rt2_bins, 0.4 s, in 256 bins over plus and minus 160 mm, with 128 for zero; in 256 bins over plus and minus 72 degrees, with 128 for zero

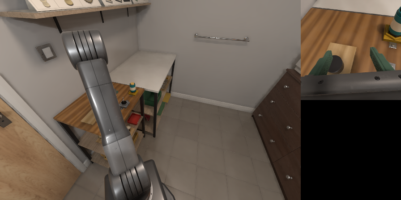R 701 32 97, 78 -22 -59, -30 -95 -3, 78. Base. Camera -88 -26 648, 72 -24 -66, -31 -95 0

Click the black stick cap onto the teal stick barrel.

0 112 171 105 125 131 135 73 128 128 128
